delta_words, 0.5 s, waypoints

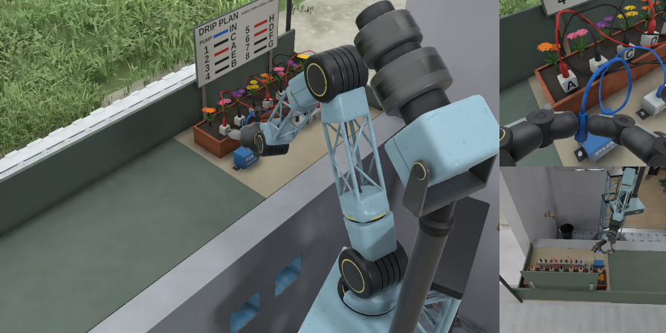R -15 1195 1571, -31 48 82, 95 20 25, 7, tips 0 -16 157, 30 94 176, 0 13 159, -30 94 176. Camera 2276, 0 65 76, 100 0 0

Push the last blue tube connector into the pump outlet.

R right 3 down 33 away 40 tipaway 23 cw 4 tipright 5 close 7t500515492i500500500m500477485r500500500
